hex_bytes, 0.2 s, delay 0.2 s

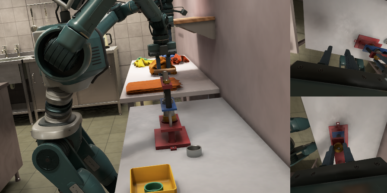R 55 228 1403, 0 100 0, 99 0 14, 26. L 102 127 1630, 0 100 0, 0 0 -100, 38. Base. Camera 496, -2 22 97, 99 11 0

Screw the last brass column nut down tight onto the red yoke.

800800800800800800ACB800800800800800800A6D800800800
